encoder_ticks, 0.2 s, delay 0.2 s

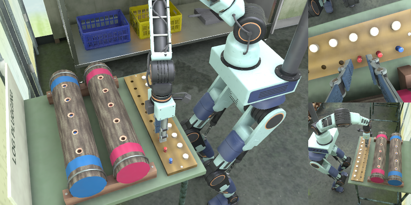R joints -149 -51 -119 125 -66 48 74, 399 125 62, 0 0 -100, 0 100 0, 34. Torso joints 358. Base. Camera 646 746 887, -24 -66 -71, -94 34 0
353,1469,690,3469,1293,2592,2887,34,358,0,0,2048

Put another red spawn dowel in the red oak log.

352,1432,691,3465,1249,2605,2916,8,357,0,0,2048
